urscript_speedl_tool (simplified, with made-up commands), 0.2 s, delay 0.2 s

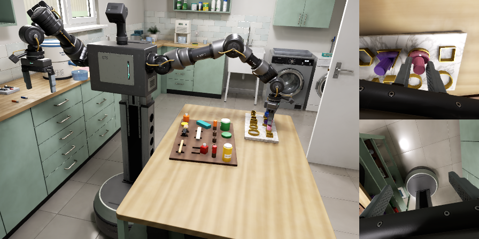R -561 341 1065, 0 100 0, -96 0 29, 110. L 522 585 1352, 0 100 0, -48 0 -88, 28. Base. Camera 665, 1 40 92, 100 -3 0

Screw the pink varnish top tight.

right: speedl(in_tool([0.000, 0.000, 0.000, 0.00, 0.00, 0.00]), a=5)
right: rq_move(0)
left: speedl(in_tool([-0.001, -0.001, 0.000, -0.01, -0.01, -2.06]), a=5)
left: rq_move(189)
set_base([0.000, 0.000, 0.00])
